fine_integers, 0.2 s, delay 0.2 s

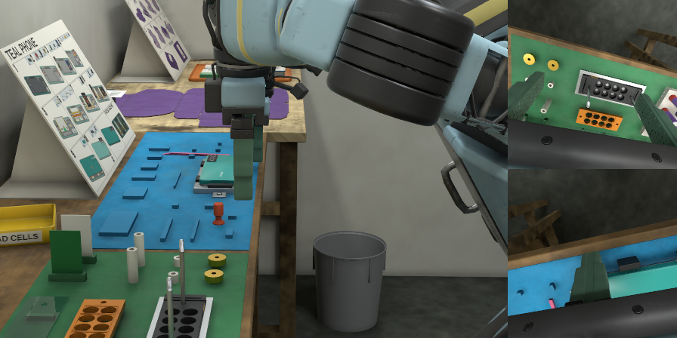R 402 -374 26, 0 0 -100, 0 100 0, 0. L 396 238 182, 1 -1 -100, -4 100 -1, 110. Base. Camera 346 1180 477, 4 -95 -29, -100 -4 0
40176,-37391,2638,74,-31398,-73,0,39574,23836,18188,-598,31346,-92,11000,0,0,0

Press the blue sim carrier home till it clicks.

41010,-37307,2639,76,-31403,-74,0,39574,23836,18187,-598,31346,-92,11000,-9,-5,-2
